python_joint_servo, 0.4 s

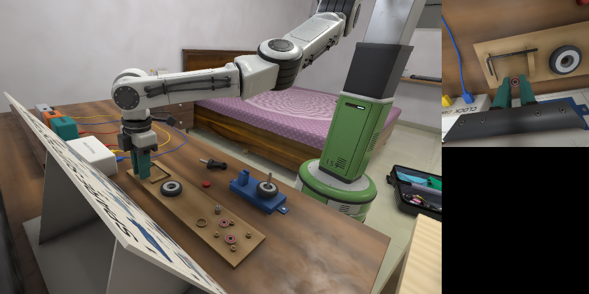R joints -21 68 79 44 -67 -81 -34, 953 -67 33, 0 0 -100, -20 98 0, 21. Torso joints 416. Camera 1093 461 370, -54 -72 -44, -82 57 7
arm.servo_j([-0.358, 1.181, 1.383, 0.766, -1.164, -1.412, -0.601])
arm.gripper.move(0.021)
torso.move(0.416)

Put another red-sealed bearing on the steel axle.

arm.servo_j([-0.465, 1.243, 1.368, 0.979, -1.192, -1.543, -0.658])
arm.gripper.move(0.000)
